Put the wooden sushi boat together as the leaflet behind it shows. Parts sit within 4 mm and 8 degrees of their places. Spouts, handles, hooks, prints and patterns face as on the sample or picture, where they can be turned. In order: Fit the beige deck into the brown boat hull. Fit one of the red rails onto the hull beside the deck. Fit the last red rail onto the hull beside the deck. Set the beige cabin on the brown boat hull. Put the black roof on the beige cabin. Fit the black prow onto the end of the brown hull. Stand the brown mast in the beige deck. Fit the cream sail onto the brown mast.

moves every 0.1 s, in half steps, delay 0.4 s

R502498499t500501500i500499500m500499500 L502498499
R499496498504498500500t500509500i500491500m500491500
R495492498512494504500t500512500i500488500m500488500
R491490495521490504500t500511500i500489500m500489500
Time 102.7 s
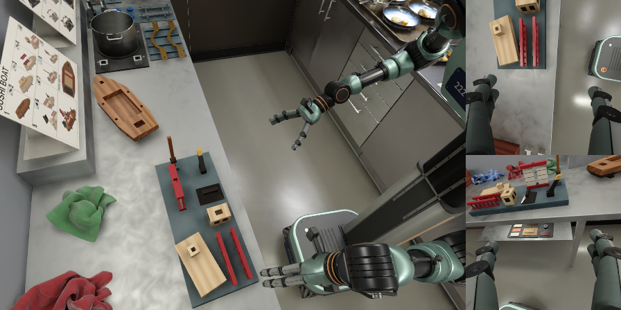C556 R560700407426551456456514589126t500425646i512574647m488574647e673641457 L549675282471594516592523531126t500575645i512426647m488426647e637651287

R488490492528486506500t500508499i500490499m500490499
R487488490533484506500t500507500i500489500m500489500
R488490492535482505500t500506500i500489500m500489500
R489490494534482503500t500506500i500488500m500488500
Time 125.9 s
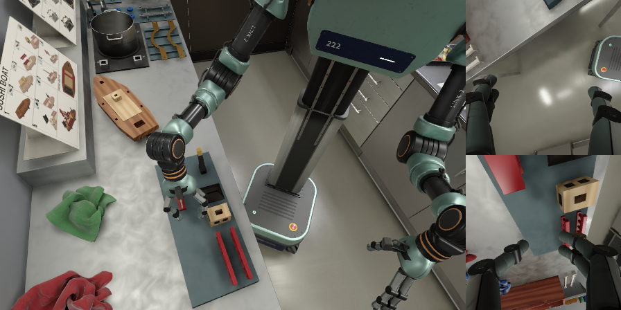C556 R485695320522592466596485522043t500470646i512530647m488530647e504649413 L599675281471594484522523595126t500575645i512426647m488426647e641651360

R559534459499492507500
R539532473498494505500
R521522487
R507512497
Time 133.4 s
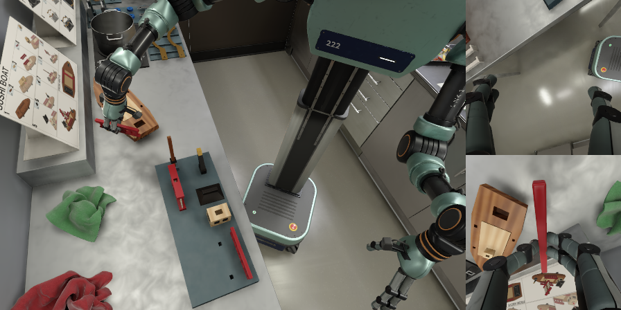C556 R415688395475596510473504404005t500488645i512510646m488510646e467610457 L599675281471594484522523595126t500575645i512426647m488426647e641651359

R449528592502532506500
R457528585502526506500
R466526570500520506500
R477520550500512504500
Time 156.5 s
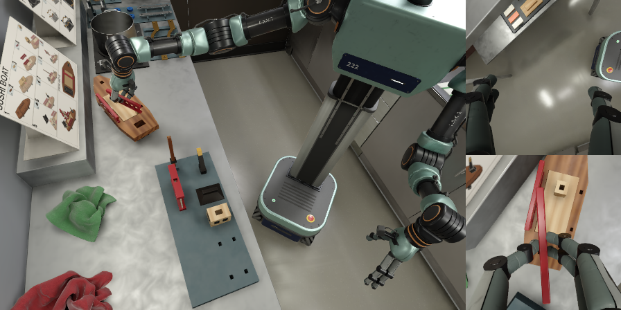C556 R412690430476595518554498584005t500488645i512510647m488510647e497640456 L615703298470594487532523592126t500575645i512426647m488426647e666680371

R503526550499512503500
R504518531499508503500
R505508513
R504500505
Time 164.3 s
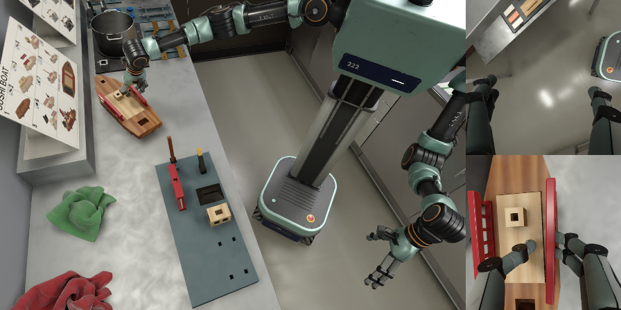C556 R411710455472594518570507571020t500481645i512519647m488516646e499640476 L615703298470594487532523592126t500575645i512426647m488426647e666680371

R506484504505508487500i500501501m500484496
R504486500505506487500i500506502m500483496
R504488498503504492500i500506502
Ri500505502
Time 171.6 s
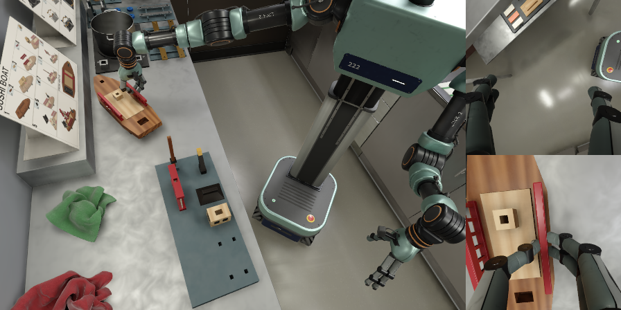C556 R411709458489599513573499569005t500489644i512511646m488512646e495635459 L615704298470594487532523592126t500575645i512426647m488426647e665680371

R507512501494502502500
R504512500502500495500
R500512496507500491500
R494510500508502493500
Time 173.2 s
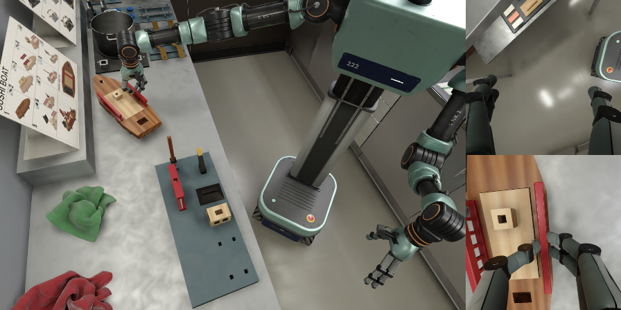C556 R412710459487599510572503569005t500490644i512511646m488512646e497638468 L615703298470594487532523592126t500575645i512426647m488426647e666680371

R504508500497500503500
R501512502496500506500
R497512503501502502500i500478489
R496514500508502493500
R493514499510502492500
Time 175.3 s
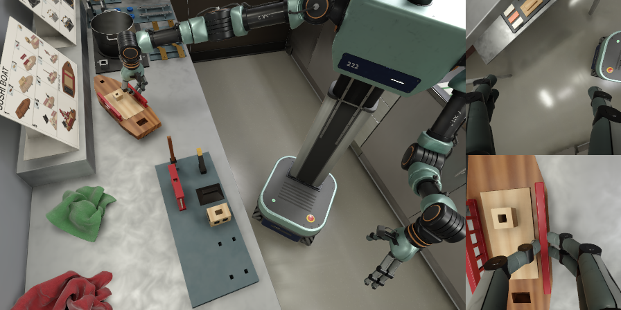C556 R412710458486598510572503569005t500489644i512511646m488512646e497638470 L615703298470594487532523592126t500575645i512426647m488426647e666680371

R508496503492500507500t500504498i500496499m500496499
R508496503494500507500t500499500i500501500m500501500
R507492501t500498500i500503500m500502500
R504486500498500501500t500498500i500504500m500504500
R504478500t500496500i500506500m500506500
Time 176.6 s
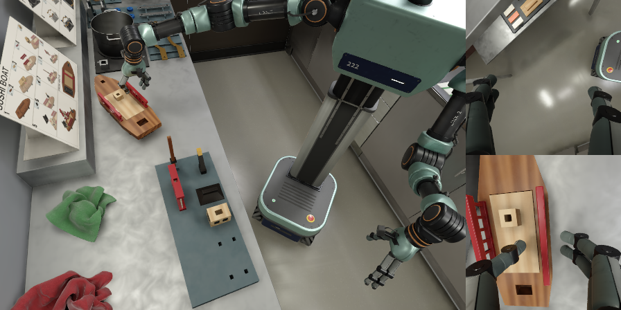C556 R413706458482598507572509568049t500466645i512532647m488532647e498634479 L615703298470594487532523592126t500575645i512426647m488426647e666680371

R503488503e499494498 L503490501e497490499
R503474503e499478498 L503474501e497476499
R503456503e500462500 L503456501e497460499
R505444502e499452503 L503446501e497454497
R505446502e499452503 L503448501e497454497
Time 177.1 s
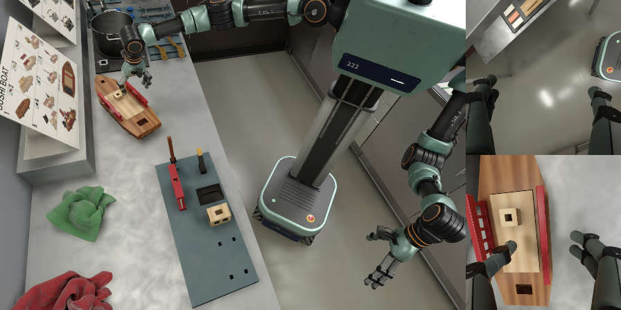C556 R413706458482598507572509568076t500453645i512546647m488546647e498634480 L615703298470594487532523592126t500575645i512426647m488426647e666680371

R504450500e500456500 L503452501e497456497
R504452500e499458498 L503454501e497456499
R504454500e501460497 L503458501e500456500
R504454500e501460497 L503458501e500456500
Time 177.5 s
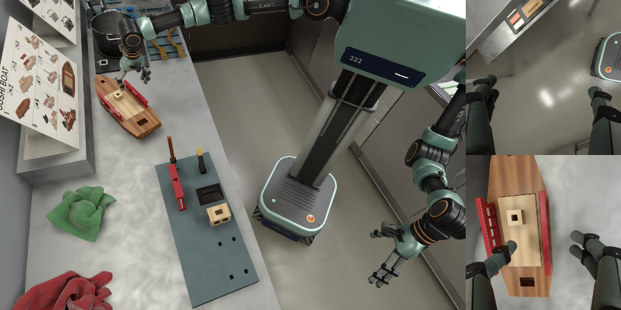C556 R413700458482598507572509568077t500452645i512546647m488546647e498626480 L615697298470594487532523592126t500575645i512426647m488426647e666673370

R504458500e500464494 L504462500e500456500
R503472503e501474491 L504474500e502462504
R505488502
hold
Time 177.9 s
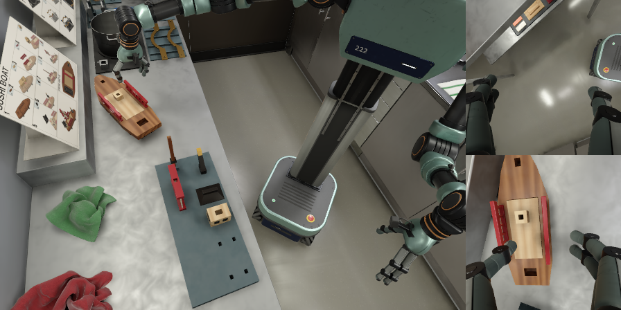C556 R413689458482598507572509568077t500452645i512546647m488546646e498617481 L615686298470594487532523592126t500575645i512426647m488426647e665664370

hold
hold
L503496501
R506496500
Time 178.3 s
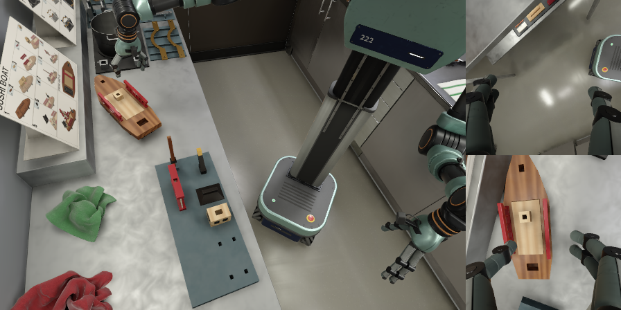C556 R413684458482598507572509568077t500452645i512546647m488546646e498611480 L615681298470594487532523592126t500575645i512426647m488426647e666657371

R511496491500498500500
R520496475500494500500
R536498451497488497500
R550500432496482495500
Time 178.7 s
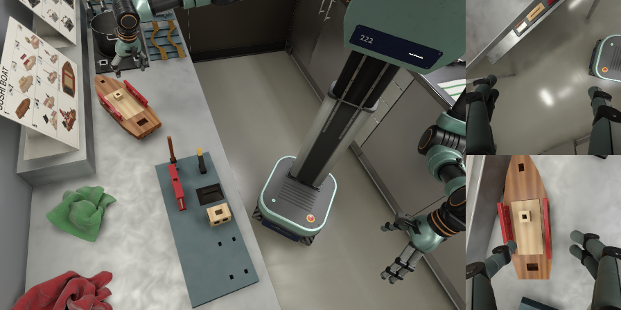C556 R413684458482598507572509568077t500452645i512546647m488546646e498611480 L615681298470594487532523592126t500575645i512426647m488426647e666657371

R562502419495474493500
R571502415494470492500
R577502414492466490500
R577502419490464491500
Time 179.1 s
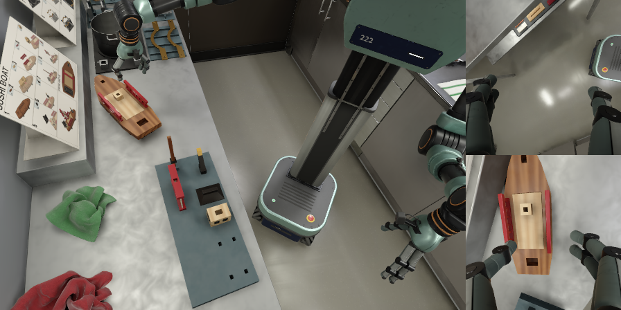C556 R415684454482598506570509570077t500452645i512546647m488546646e499611481 L615681298470594487532523592126t500575645i512426647m488426647e666657371

R580502422491462493500
R580504426491462495500
R582504425490462496500
R582504425490460497500
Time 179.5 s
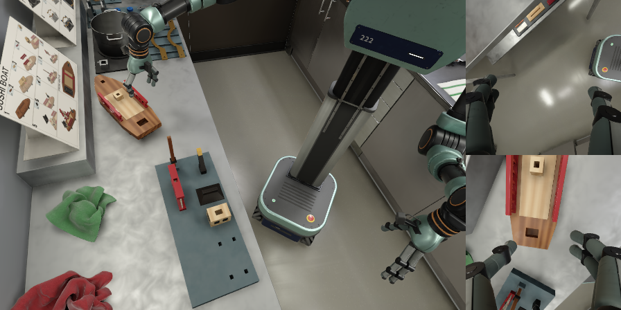C556 R430685435487599499554508583077t500452645i512546647m488546646e499611484 L615681298470594487532523592126t500575645i512426647m488426647e666657371

R584504425491462499500
R584506425493462503500
R587508423492464506500
R585508422495466509500
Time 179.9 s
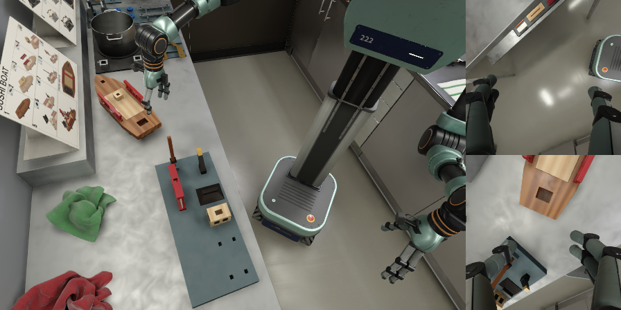C556 R445687419493599490531512594077t500452645i512546647m488546646e501613485 L615681298470594487532523592126t500575645i512426647m488426647e666657371

R583508423497470510500
R583510418498470512500
R581510417499474513500 L503498501
R576512417502478514500
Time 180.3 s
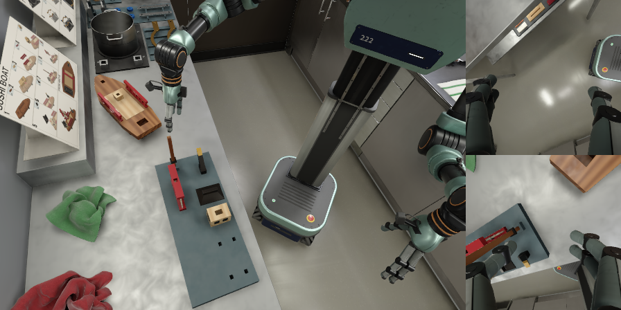C556 R460688405495599484507517598077t500452645i512546647m488546646e505623482 L615681298470594487532523592126t500575645i512426647m488426647e666657371

R575514413502480516500
R571516410505484517500
R566516408505486517500
R564520403508488519500
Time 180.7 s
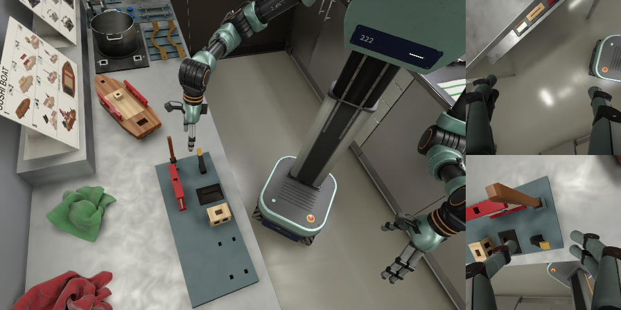C556 R476691388492598480484518597077t500452645i512546647m488546646e516642470 L615681298470594487532523592126t500575645i512426647m488426647e666657371

R557522401508490519500
R549524402507494517500
R540526403506496515500
R534530408505498513500
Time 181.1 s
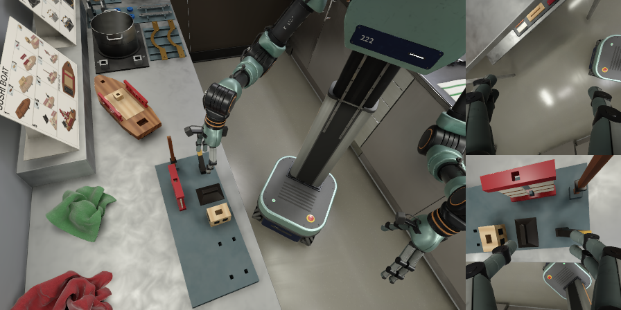C556 R492694368482597481468512594077t500452645i512546647m488546646e535657449 L615681298470594487532523592126t500575645i512426647m488426647e665658371

R522530422
R513528441500502504500
R504522468
R501516487
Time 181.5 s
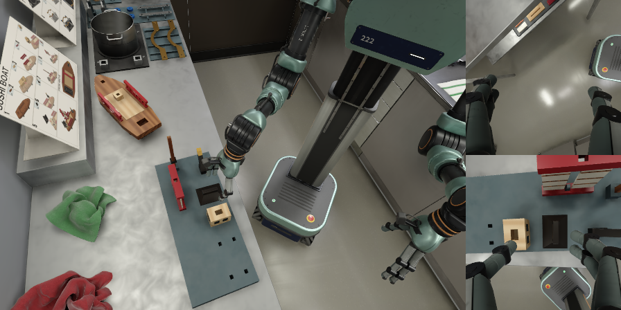C556 R502700347472595486462503593077t500452645i512546647m488546646e553657426 L615681298470594487532523592126t500575645i512426647m488426647e665658371

hold
hold
hold
R501498502
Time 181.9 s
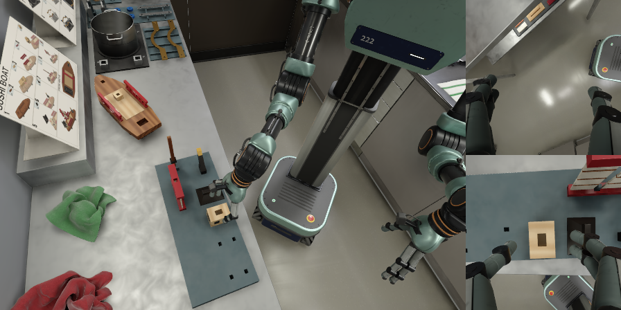C556 R505706333469594487463500593077t500452645i512546647m488546646e556652414 L615681298470594487532523592126t500575645i512426647m488426647e666658371

hold
hold
R499498503
R497498503
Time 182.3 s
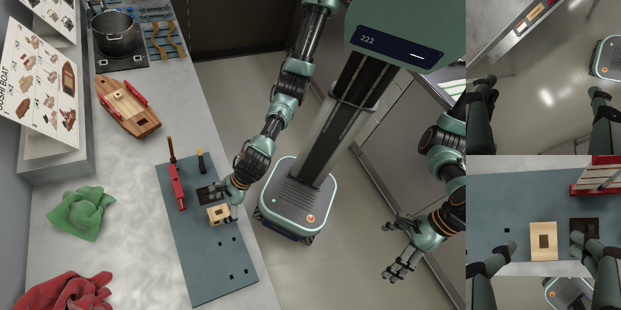C556 R505707333469594487463501593077t500452645i512546647m488546646e556652414 L615681298470594487532523592126t500575645i512426647m488426647e666658371

hold
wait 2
R503508501501500502500t500506500i500495500m500495500
R503518501
R503528503i500495500m500495500
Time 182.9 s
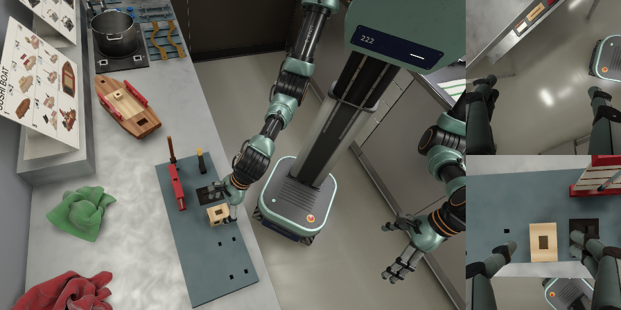C556 R504707333469594487463501593077t500452645i512546647m488546646e556652414 L615681298470594487532523592126t500575645i512426647m488426647e666658371

R501530502500502500500t500505500i500495500m500495500
R501530502t500505500i500495500m500495500
R501524502t500505500i500495500m500495500
R502518504t500505500i500495500m500495500
R502512504t500505500i500495500m500495500
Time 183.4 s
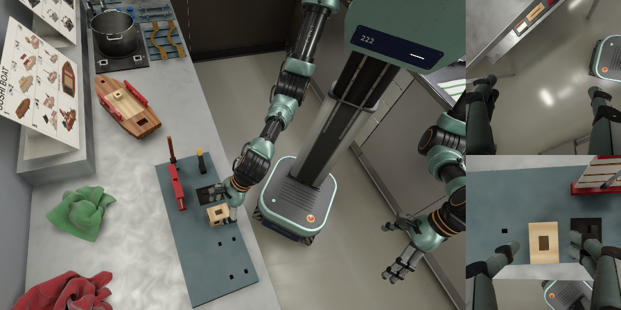C556 R504710333468594487463500593069t500457645i512543647m488543646e556652413 L615681298470594487532523592126t500575645i512426647m488426647e666658371

Rt500505500i500495500m500495500
Rt500505500i500495500m500495500
Rt500505500i500495500m500495500
Rt500505500i500495500m500495500
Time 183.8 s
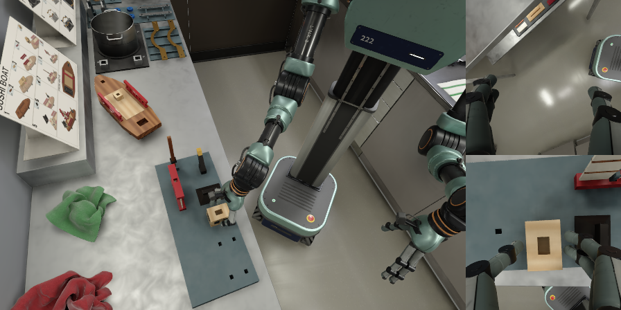C556 R504716333468594488464500593057t500463645i512537647m488537647e555651413 L615681298470594487532523592126t500575645i512426647m488426647e666658371

Rt500501500i500495500m500495500
Rt500506499i500496499m500496499
Rt500518495i500487497m500488497
Rt500529490i500480494m500480494
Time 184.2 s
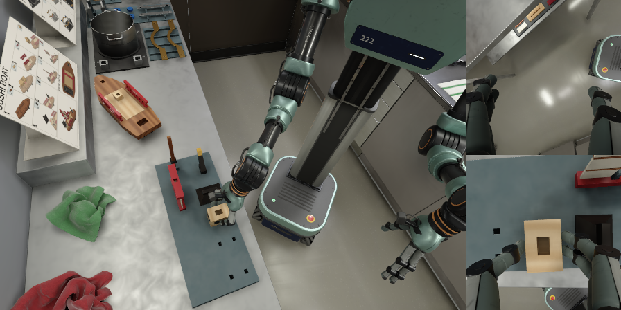C556 R504717333468594488464500593046t500468645i512532647m488532647e555651413 L615681298470594487532523592126t500575645i512426647m488426647e666658371

Rt500530488i500477493m500478493
Rt500530488i500475493m500476493
Ri500475492
R501490502
R501480502
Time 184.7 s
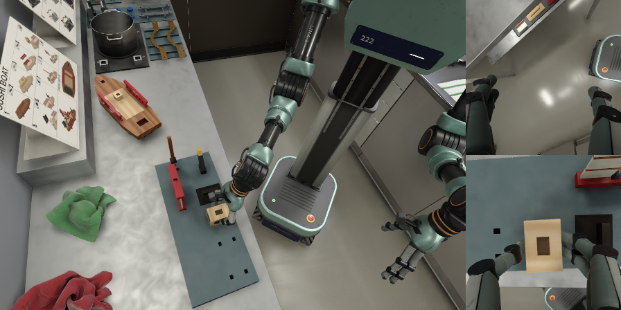C556 R504717333468594488464500593042t500470645i512530647m488530646e555651413 L615681298470594487532523592126t500575645i512426647m488426647e666658371

R501470502
R500464506
R496450517500498500500
R491438536502496499500
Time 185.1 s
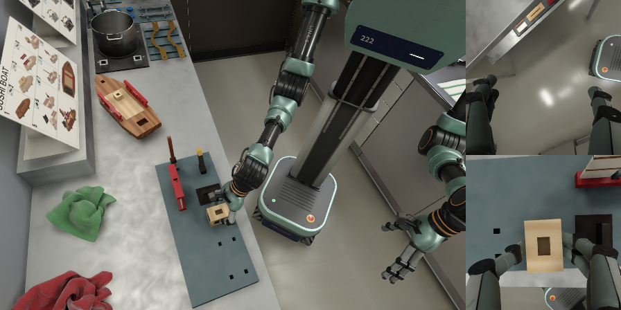C556 R504717333468594488464500593041t500472645i512530647m488530646e555651413 L615681298470594487532523592126t500575645i512426647m488426647e666658371

R482434561502492499500
R473436582502490499500
R465442594504486498500
R460450598504486498500
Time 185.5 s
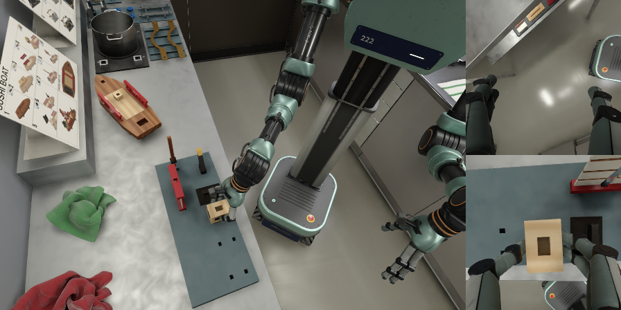C556 R504711334468594488463500593041t500472645i512530647m488530646e556652414 L615681298470594487532523592126t500575645i512426647m488426647e666658371

R457460600503484497500
R452466600503484497500
R446472600504484498500
R441478598502484499500
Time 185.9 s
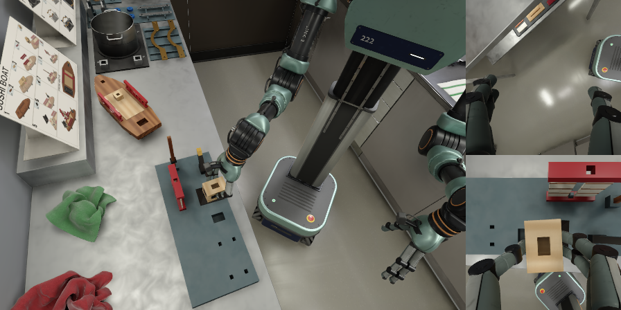C556 R500698346469594487458499591041t500472645i512530647m488530646e552658427 L615681298470594487532523592126t500575645i512426647m488426647e666658371

R436484597502486499500
R435490594502486499500
R429496590500488500500
R426500584499488498500
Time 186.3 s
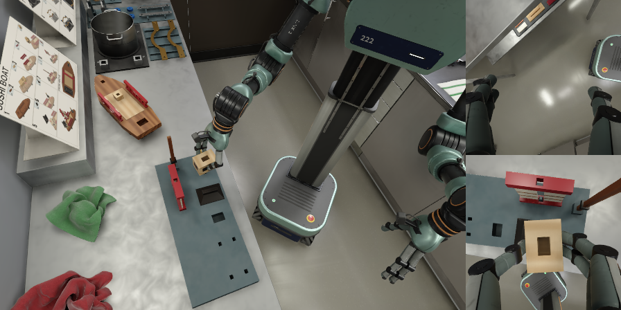C556 R490690369472595485447498585041t500472645i512530647m488530646e537658447 L615681298470594487532523592126t500575645i512426647m488426647e666658371

R423504581499490498500
R419508581498490501500
R416514575496492502500
R415516572496494502500
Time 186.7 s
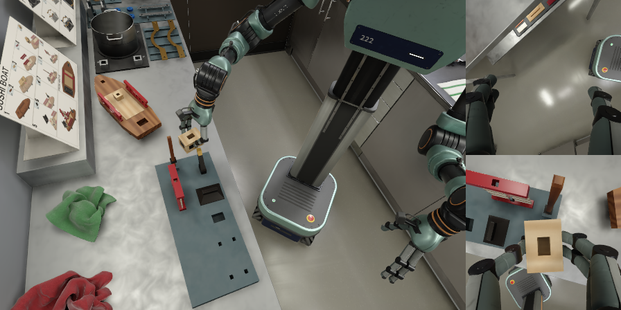C556 R476688388474595483438497579041t500472645i512530647m488530646e517643473 L615681298470594487532523592126t500575645i512426647m488426647e666658371

R414518565496496502500
R411520562
R409524559499498503500
R412526555497496503500
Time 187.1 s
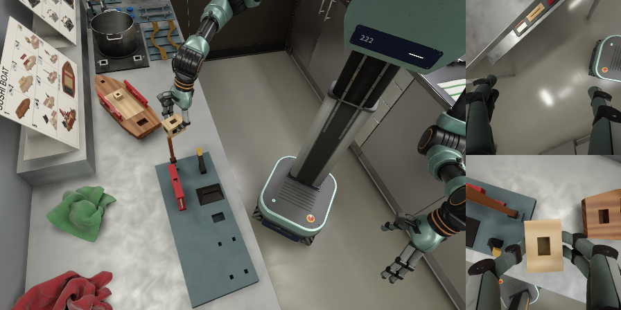C556 R459691404476595480433498574041t500472645i512530647m488530646e505619488 L615681298470594487532523592126t500575645i512426647m488426647e666657371

R419526550
R432524541
R457520526
R476514514
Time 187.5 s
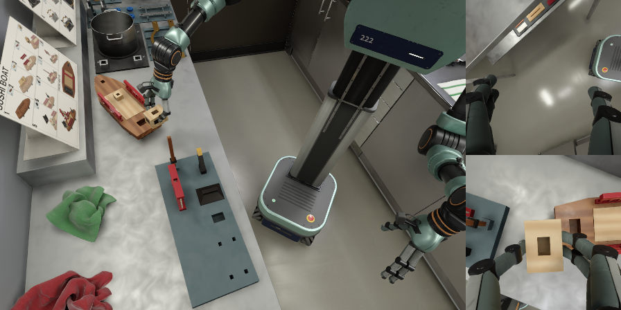C556 R441695417476595478431500573041t500472645i512530647m488530646e503615488 L615681298470594487532523592126t500575645i512426647m488426647e666657371

R490506506501498502500
hold
hold
hold
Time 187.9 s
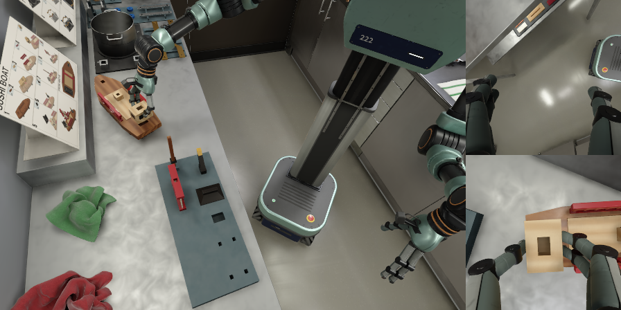C556 R426701425476594476430500572041t500472645i512530647m488530646e504622482 L615681298470594487532523592126t500575645i512426647m488426647e666657371

R503496503
hold
hold
R504496500
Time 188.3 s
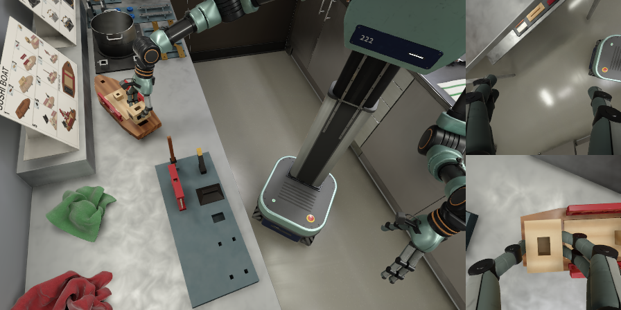C556 R424702426475594476430500571041t500472645i512530647m488530646e504624480 L615681298470594487532523592126t500575645i512426647m488426647e666657371

hold
R506500500500502500500
R508504499
R508508499
R504506500
R503502501
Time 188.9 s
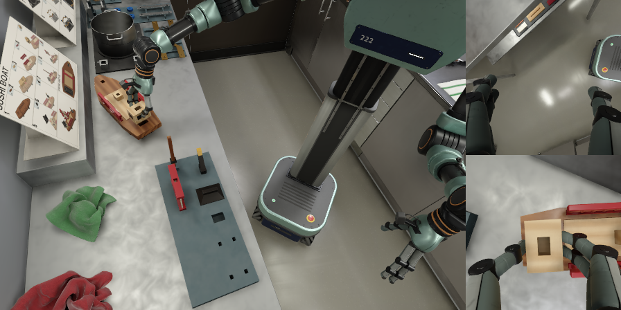C556 R424702426475594476430499571041t500472645i512530647m488530646e504624480 L615681298470594487532523592126t500575645i512426647m488426647e666657371

hold
hold
hold
hold
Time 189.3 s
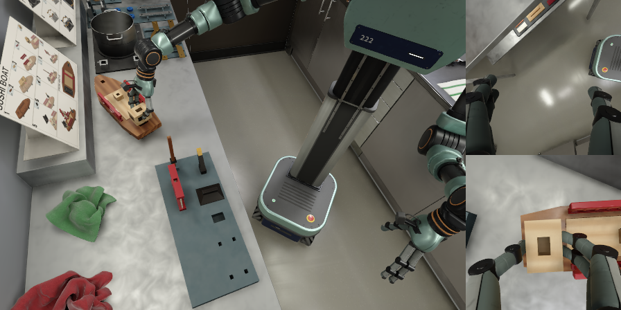C556 R425704426475594477430500572041t500472645i512530647m488530646e505625479 L615681298470594487532523592126t500575645i512426647m488426647e666657371

hold
R507496501
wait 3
R501498502501500502500
R501502502
